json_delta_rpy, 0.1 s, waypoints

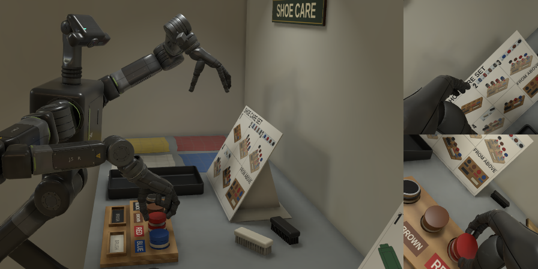R 345 -365 72, 0 0 -100, 91 41 0, 42, tips 15 17 124, 24 74 125, 5 74 125, -10 43 56, -22 42 51. L 480 12 354, 0 0 -100, -100 0 0, 96, tips 15 12 123, 21 -106 124, 4 -106 125, -13 -107 122, -28 -104 102. Base. Camera 491 -1529 602, -2 97 -25, 100 2 0

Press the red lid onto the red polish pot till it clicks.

{"right": {"position": {"x": 0.1, "y": 0.2, "z": -7.9}, "rotation": {"roll": 0.0, "pitch": 0.0, "yaw": -0.2}, "grip": 0.29, "thumb": {"thumb_x": 3.0, "thumb_y": 36.6, "thumb_z": -11.4}, "index": {"index_x": -2.4, "index_y": -19.4, "index_z": -5.0}, "middle": {"middle_x": -0.1, "middle_y": -18.3, "middle_z": -6.1}, "ring": {"ring_x": -0.2, "ring_y": 0.3, "ring_z": -0.3}, "little": {"little_x": 0.7, "little_y": -0.9, "little_z": -0.3}}, "left": {"position": {"x": 0.3, "y": -0.5, "z": -0.1}, "rotation": {"roll": -0.1, "pitch": 0.0, "yaw": 0.0}}, "base": {"forward": -0.1, "left": 0.2, "turn_left": 0.0}}
